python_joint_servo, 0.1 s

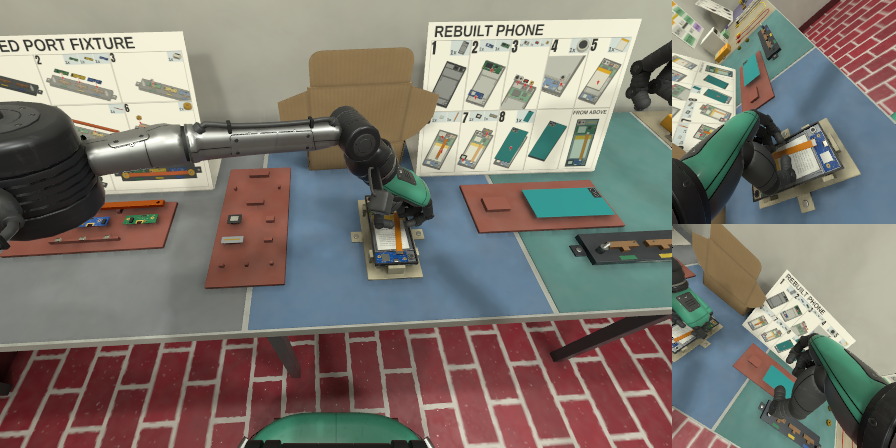R joints 134 95 -103 122 -92 76 -161, 434 -358 291, -1 0 -100, 98 17 -1, 24, tips 17 20 106, 16 73 108, 6 44 74, -10 40 66, -21 39 59. L joints 88 15 -97 84 90 -48 -16, 470 -113 49, -2 7 -100, -15 99 8, 9, tips 17 -30 106, 18 -65 108, 6 -43 74, -10 -40 66, -22 -39 59. Torso joints 232. Base. Head 0 45. Camera 140 0 495, 60 0 -80, 0 -100 0
right.servo_j([2.336, 1.663, -1.798, 2.136, -1.598, 1.328, -2.816])
right.gripper.move(0.024)
right.move_thumb(0.017, 0.020, 0.106)
right.move_index(0.016, 0.073, 0.108)
right.move_middle(0.006, 0.044, 0.074)
right.move_ring(-0.010, 0.040, 0.066)
right.move_little(-0.021, 0.039, 0.059)
left.servo_j([1.530, 0.268, -1.687, 1.461, 1.571, -0.838, -0.277])
left.gripper.move(0.009)
left.move_thumb(0.017, -0.030, 0.106)
left.move_index(0.018, -0.065, 0.108)
left.move_middle(0.006, -0.043, 0.074)
left.move_ring(-0.010, -0.040, 0.066)
left.move_little(-0.022, -0.039, 0.059)
torso.move(0.232)
base.move(0.000, 0.000, 0.000)
head.move(0.000, 0.785)

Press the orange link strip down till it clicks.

right.move_index(0.016, 0.074, 0.108)
left.servo_j([1.526, 0.259, -1.678, 1.433, 1.583, -0.845, -0.301])
left.move_index(0.017, -0.064, 0.108)
head.move(0.001, 0.783)
